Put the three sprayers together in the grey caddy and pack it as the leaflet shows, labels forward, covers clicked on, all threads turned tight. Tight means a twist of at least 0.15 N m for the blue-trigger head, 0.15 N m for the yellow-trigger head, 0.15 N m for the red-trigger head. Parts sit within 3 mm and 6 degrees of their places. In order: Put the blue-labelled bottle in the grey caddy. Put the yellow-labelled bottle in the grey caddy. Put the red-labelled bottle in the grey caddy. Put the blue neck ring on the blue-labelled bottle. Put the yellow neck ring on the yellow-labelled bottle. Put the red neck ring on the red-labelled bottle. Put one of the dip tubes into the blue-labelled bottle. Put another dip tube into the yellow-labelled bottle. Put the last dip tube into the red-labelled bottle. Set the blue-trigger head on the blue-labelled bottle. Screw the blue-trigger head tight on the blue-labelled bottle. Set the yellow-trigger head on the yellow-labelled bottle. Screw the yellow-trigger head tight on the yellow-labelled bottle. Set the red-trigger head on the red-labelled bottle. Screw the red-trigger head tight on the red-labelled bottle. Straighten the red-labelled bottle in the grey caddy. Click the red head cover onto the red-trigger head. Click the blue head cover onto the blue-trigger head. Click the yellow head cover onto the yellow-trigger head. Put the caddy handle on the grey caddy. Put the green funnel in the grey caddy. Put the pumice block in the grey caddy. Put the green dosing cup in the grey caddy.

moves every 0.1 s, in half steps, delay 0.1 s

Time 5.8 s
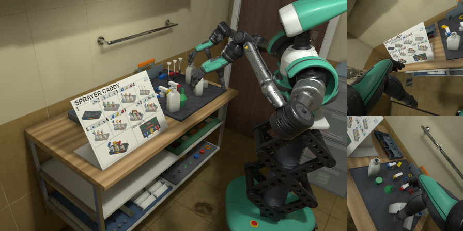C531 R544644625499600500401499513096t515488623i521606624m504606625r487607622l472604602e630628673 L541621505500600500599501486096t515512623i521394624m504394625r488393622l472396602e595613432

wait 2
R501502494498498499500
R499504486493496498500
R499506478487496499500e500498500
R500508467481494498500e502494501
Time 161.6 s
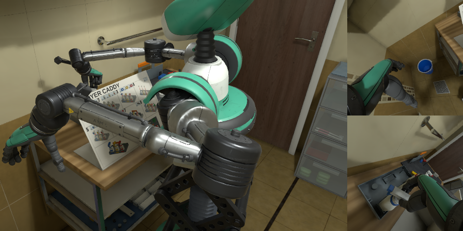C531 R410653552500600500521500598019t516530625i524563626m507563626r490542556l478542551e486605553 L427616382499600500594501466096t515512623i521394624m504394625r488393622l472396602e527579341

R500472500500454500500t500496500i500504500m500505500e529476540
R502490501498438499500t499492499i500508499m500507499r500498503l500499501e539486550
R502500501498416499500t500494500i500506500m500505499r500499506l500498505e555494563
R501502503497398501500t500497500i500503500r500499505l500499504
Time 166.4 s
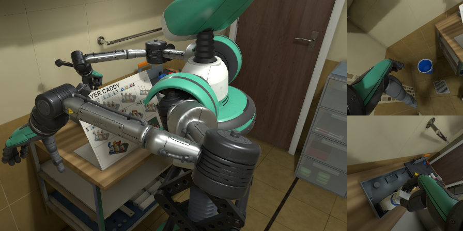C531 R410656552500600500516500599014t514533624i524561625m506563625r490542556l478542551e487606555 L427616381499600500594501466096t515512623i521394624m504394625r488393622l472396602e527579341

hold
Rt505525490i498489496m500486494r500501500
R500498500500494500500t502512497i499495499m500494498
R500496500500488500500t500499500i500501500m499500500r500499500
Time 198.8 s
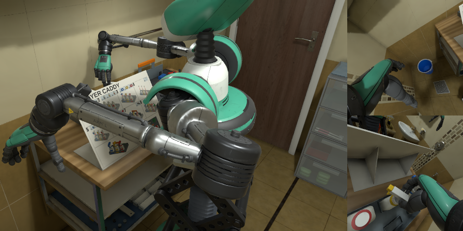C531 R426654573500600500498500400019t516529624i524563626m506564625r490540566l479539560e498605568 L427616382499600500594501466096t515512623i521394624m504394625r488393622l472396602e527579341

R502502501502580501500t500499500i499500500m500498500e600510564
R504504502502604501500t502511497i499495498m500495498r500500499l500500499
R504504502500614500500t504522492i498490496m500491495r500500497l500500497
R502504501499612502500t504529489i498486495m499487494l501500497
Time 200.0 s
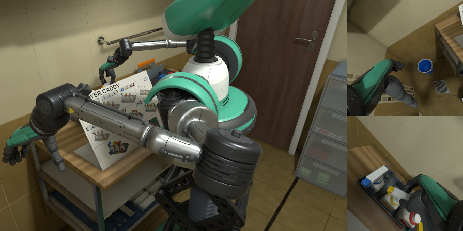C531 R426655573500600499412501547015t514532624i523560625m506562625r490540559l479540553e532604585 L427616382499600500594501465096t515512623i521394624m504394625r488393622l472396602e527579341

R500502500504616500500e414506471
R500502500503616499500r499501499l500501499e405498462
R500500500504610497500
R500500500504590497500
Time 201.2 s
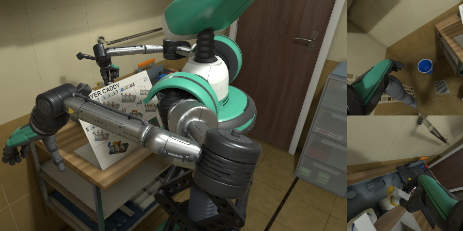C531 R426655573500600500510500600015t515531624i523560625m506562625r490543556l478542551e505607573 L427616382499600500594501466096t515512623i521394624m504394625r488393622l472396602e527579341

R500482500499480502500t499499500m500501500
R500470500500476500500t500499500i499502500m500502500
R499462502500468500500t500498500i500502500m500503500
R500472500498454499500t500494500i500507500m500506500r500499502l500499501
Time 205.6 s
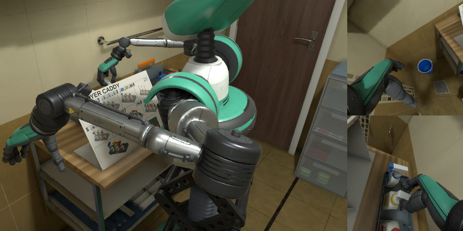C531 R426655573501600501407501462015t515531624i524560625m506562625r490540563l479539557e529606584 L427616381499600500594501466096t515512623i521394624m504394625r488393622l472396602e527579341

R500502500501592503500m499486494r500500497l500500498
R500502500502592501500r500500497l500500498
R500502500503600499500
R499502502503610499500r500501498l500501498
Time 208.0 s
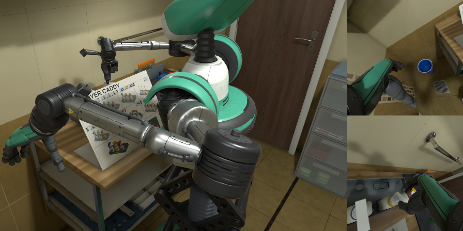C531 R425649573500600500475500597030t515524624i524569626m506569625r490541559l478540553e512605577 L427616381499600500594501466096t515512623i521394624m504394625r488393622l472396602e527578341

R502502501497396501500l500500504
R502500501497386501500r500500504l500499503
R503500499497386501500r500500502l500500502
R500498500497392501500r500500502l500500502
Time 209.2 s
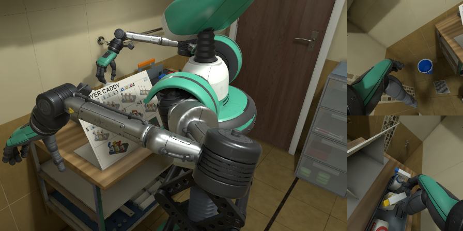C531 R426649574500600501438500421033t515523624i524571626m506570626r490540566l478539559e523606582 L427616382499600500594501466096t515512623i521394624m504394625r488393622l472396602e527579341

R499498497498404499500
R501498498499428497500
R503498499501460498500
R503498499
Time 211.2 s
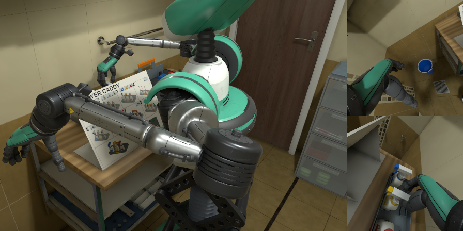C531 R426655573501600501417501444014t514531624i524559626m506561625r490540563l479540557e525608583 L427616381499600500594501466096t515512623i521394624m504394625r488393622l472396602e527579341

R502504501501594503500m499487494l500500498
R502504501502594501500r500500497l500500498
R500506500502596501500
R500506500502602501500t505528489r500501497l500501498
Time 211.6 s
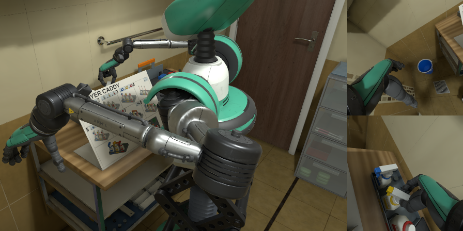C531 R426655573500600500400500508014t514531624i524559625m506561625r490540560l479540554e534605585 L427616381499600500594501465096t515512623i521394624m504394625r488393622l472396602e527579341

R499504502503608499500
R499504502503612499500
R499504502503616499500r499501499l500501498e419510473
R500504500503616499500
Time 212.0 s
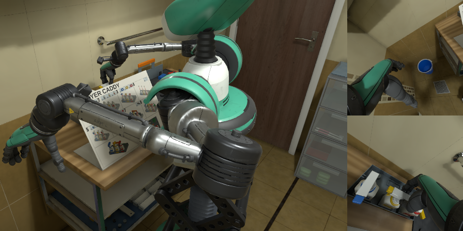C531 R426656573500600499434501575014t515531624i524559625m506561625r490541557l479541552e527607583 L427616381499600500594501465096t515512623i521394624m504394625r488393622l472396602e527579341

R500502500504614497500
R501502498504596497500r500501499
R501502498503572499500
R503502499503542499500
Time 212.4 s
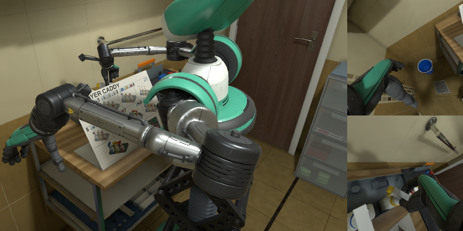C531 R426656573500600499501501600014t515531624i524559625m506561625r490542556l478542551e509610575 L427616381499600500594501465096t515512623i521394624m504394625r488393622l472396602e527579341

hold
hold
hold
R500498500500492500500t503523492i498488496m499489496e504490505
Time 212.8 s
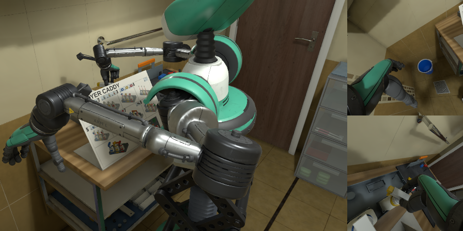C531 R426656573500600500513500599014t515531624i524559625m506561625r490542556l478542551e505611572 L427616381499600500594501466096t515512623i521394624m504394625r488393622l472396602e527579341

R500496500500486500500t501509498i499496499m500496499
R499490502500482500500t500499500i500501500m500501500
R500484500500480500500t500499500
R500470500500474500500t500499499i500501499m500502499
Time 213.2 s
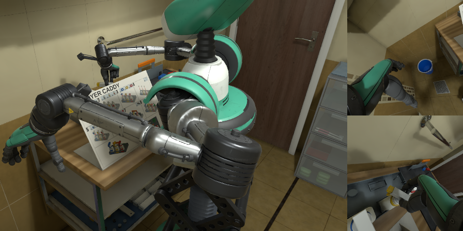C531 R426655573500600500503500600018t515529625i524561626m506562626r490542556l478542551e507609574 L427616382499600500594501466096t515512623i521394624m504394625r488393622l472396602e527579341

R500462500500468500500t500498500i500502500m500502500
R500472500500454500500t500496500i500506500m500505500r500500501l500500501
R502488501498438499500t500493500i500510500m500507500r500500503l500499504
R502500501497416501500t500496500i500507500r500499503l500499503
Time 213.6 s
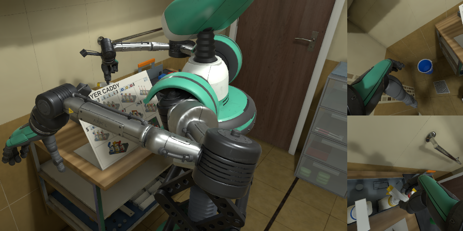C531 R426649573500600501475499597025t515526624i524565626m506566625r490542557l478542551e512606577 L427616381499600500594501465096t515512623i521394624m504394625r488393622l472396602e527579341

R500502500497396501500r500498507l501498505e585490536
R502502501497386501500l500499503
R502500501497386501500r500500504l500500503
R500498500497392501500r500500502l500500502
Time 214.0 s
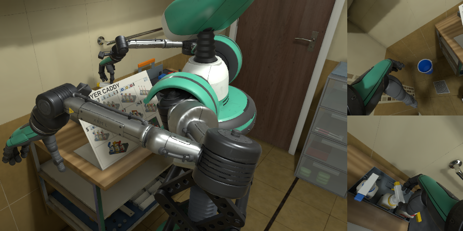C531 R426649573501600500416500554033t515523624i524571626m506570625r490540564l478540557e527605584 L427616382499600500594501465096t515512623i521394624m504394625r488393622l472396602e527579341

R500498500497396501500r500500502
R500500500496400500500
R499500502495402502500l501500501
R498500499495400502500e462506491
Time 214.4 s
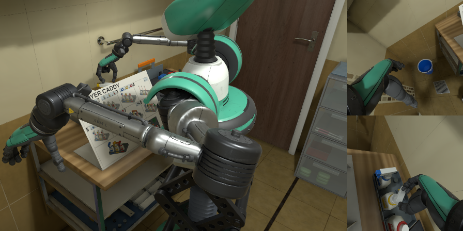C531 R426649573501600501401501483033t515523624i524571626m506570625r490540566l478540558e534605585 L427616382499600500594501466096t515512623i521394624m504394625r488393622l472396602e527579341

R500498500497396501500
R498496499497392501500l500499501
R498500499496388500500
R499500497496390500500
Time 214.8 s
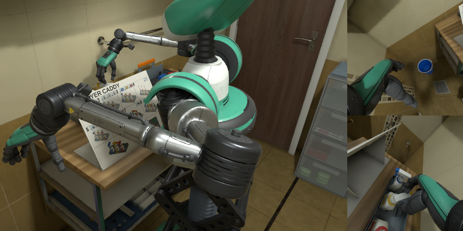C531 R426649573500600501440500420033t515523624i524571626m506570625r490540566l479539559e522607582 L427616382499600500594501466096t515512623i521394624m504394625r488393622l472396602e527579341

R501500498498406499500
R501498498499432497500
R501498498501464498500
hold
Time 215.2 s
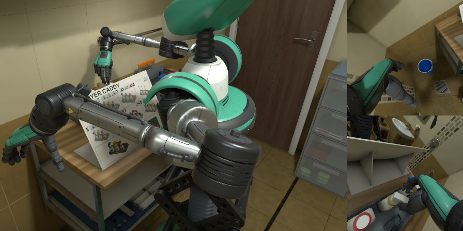C531 R426649573499600499495499400033t515523624i524571626m506570625r490540566l479539560e502605571 L427616382499600500594501466096t515512623i521394624m504394625r488393622l472396602e527579341

hold
hold
R500516500501490498500t500504500i500495500m500497500
R501532498500482500500t500505500i500494500m500496500
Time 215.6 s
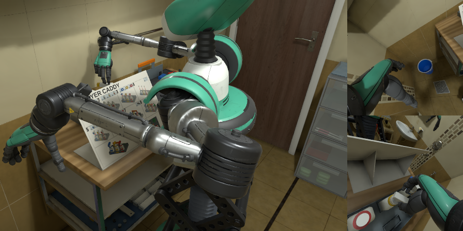C531 R426649573500600500498500400033t515523624i524571626m506570625r490540566l479539560e500605569 L427616382499600500594501466096t515512623i521394624m504394625r488393622l472396602e527579341

R501534498500486500500t500505500i500494500m500496500
R502524501500498500500t500505500i500494500m500496500
R500512500500522500500t500504500i500494500m500496500
R502506501500548500500t500504500i500494500m500496500e560512549
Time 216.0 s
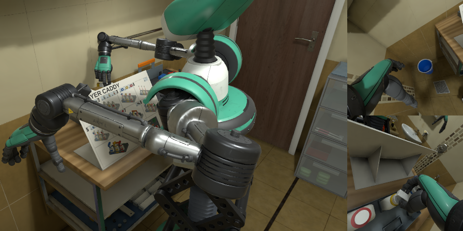C531 R426656573500600500503500400020t515529624i524563626m506565625r490540566l479539560e497607566 L427616381499600500594501466096t515512623i521394624m504394625r488393622l472396602e527579341

R502504501503580499500t500499500i499499499m500495500
R502504501503604499500t501505499i499496499m500498500
R502504501502614501500t503516495i498492497m500494497r500500498l500501498
R502502501499614502500t504527491i498487496m500490495r500500497l501500497e608492543
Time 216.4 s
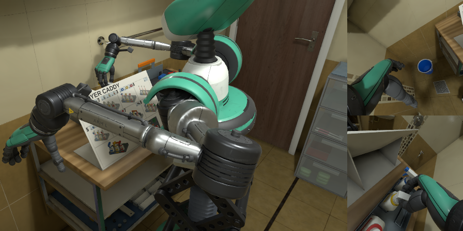C531 R426656573501600501446502416017t514529625i524560625m506563626r490540566l479539560e514610578 L427616382499600500594501466096t515512623i521394624m504394625r488393622l472396602e527579341

R503502499499608502500t504529489i498486495m499488494l501501497
R501502498501600503500i498485494m499487494r500500497l501501497
R501502498501594503500r500500497
R500502500502592501500l500500498
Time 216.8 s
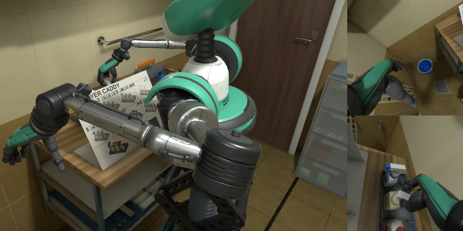C531 R426656573501600500403501475015t514531624i524559625m506562625r490540562l479540556e532607585 L427616381499600500594501466096t515512623i521394624m504394625r488393622l472396602e527579341

R499502502502594501500r500500497l500500498
R500502500502600501500
R500502500504606500500r500501497l500501498
R499502502504612500500
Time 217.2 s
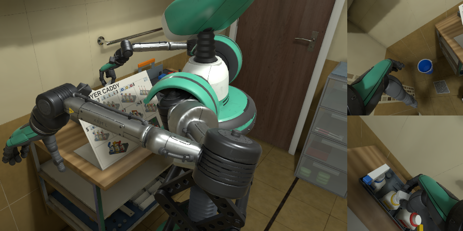C531 R426656573500600499410500543015t514531624i525559625m506562625r490540559l479540553e533607585 L427616382499600500594501465096t515512623i521394624m504394625r488393622l472396602e527579341

R497500501503616499500
R498500499503616499500t505528489r500501498l500501498e405512462
R500500500504614497500
R501498498504596497500
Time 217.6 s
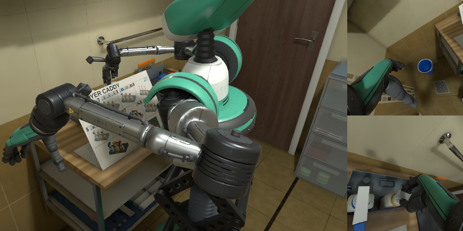C531 R426657573499600499470501595015t514531624i525559625m506562625r490541557l478541551e518610580 L427616382499600500594501465096t515512623i521394624m504394625r488393622l472396602e527579341

R501498498504570497500r499502499
R501498498502540496500
R502500501501516498500
R502500501
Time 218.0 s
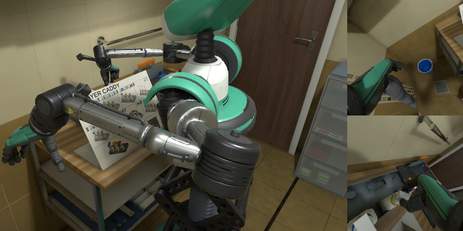C531 R426657573500600500513500599015t514531624i525559625m506563625r490543556l478542551e505612572 L427616381499600500594501466096t515512623i521394624m504394625r488393622l472396602e527579341

hold
hold
hold
R500496500500492500500t504516495i498492497m499492497
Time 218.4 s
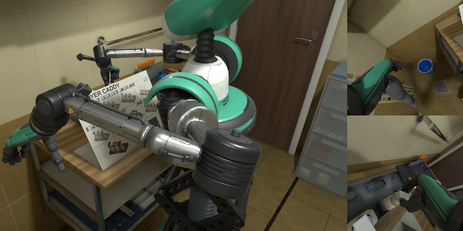C531 R426657573500600500513500599015t514531624i525559625m506563625r490543556l478542551e505612572 L427616382499600500594501466096t515512623i521394624m504394625r488393622l472396602e527579341

R500494500500484500500t500501500i500499500m500499500
R500488500500482500500t500499500i500501500m500501500
R500482500500480500500t499499500i500501500m500502500
R500470500500476500500t500499499i500502499m500502499e518480516
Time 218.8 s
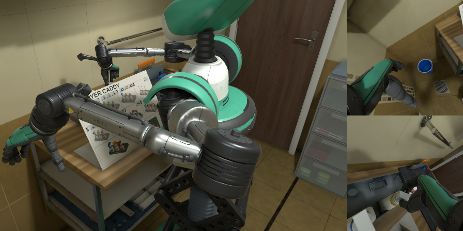C531 R426655573500600500503500600018t514529625i525560626m506564626r490543556l478542551e507612573 L427616382499600500594501466096t515512623i521394624m504394625r488393622l472396602e527579341

R500464500500468500500t500498500i500502500m500503500
R502474501500454500500t500493500i500510500m500507500r500499502l500499501
R500490500498438499500t501494500i499509500m500505500r500498506l501498505
R502500501498416499500t501496500r500499504l500498504
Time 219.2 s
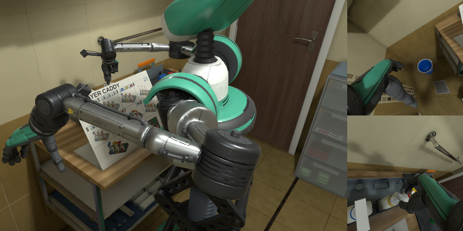C531 R426649573500600501475499597028t514525624i525567625m506569625r490543557l478541551e512608577 L427616381499600500594501465096t515512623i521394624m504394625r488393622l472396602e527579341

R502502501497396501500r500497504l501499506e583488535
R503500499497386501500t501500500r500498504
R501498498497386501500l501500504
R500500500497390501500l500500502
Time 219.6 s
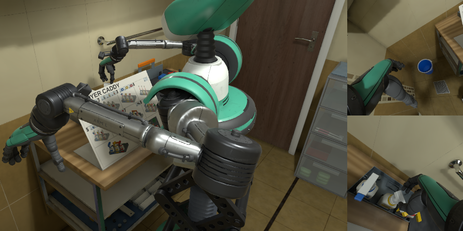C531 R426650573501600501416500554033t515523624i524571625m506571625r490539563l479540558e527606584 L427616382499600500594501466096t515512623i521394624m504394625r488393622l472396602e527579341

R499500502496396500500r500500502
R499500502495400502500
R499498502495402502500r500501502
R500500500497402501500
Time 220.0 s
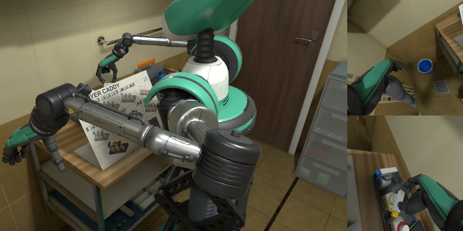C531 R426650573501600501402501483033t515523624i524571625m506571625r490539565l478539559e534606585 L427616382499600500594501465096t515512623i521394624m504394625r488393622l472396602e527579341

R500498500497396501500e439506484
R498500499497392501500
R498498499497388501500
R499500497496390498500
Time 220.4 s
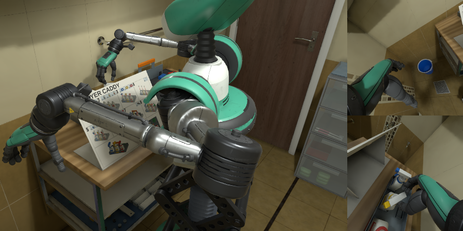C531 R426650573500600501440500420033t515523624i524571625m506571625r490540566l478539559e522608582 L427616382499600500594501466096t515512623i521394624m504394625r488393622l472396602e527579341

R499496497496406498500
R501498498498432499500
R503500499501464498500
hold
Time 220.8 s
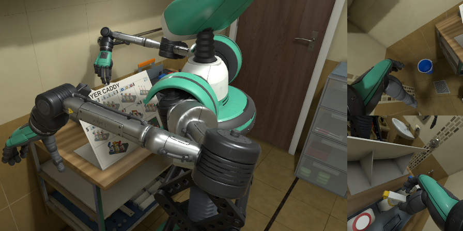C531 R426649573499600499495499400033t515523624i524571625m506571625r490540566l478539559e502606571 L427616381499600500594501466096t515512623i521394624m504394625r488393622l472396602e527579341

R502498501
hold
hold
R499518502500486500500t500501500m500499500
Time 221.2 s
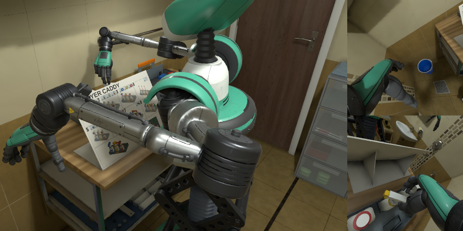C531 R426649573500600500497500400033t515523624i524571625m506571625r490540566l478539559e500605569 L427616382499600500594501466096t515512623i521394624m504394625r488393622l472396602e527579341

R499532502500472500500t500505500i500496500m500495500
R498534499500472500500
R500522500500480500500t500504500i500496500m500495500
R500512500500488500500t500504500i500496500m500495500
